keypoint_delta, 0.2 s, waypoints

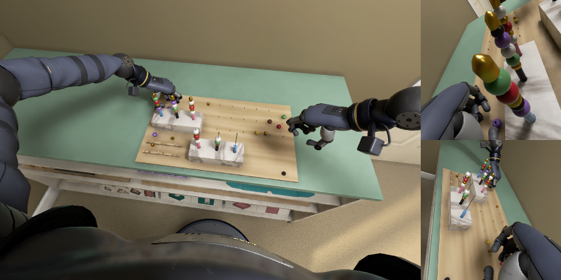R 246 437 255, -4 100 -5, -72 0 69, 13, tips 17 27 106, 17 67 108, 7 44 74, -10 41 66, -21 39 60. L -167 578 496, 2 100 -7, -96 0 -30, 15, tips 17 -26 107, 17 -68 108, 6 -44 74, -10 -40 66, -22 -39 59. Base. Head 8 60. Camera 610, 0 86 50, 100 0 0

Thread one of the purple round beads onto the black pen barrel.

R521510498497500501503500494t500499500i500500500m500500500l500500500 L500500501496500498504500500t500500500i500500500m500500501r500500499l500500499 B500500500
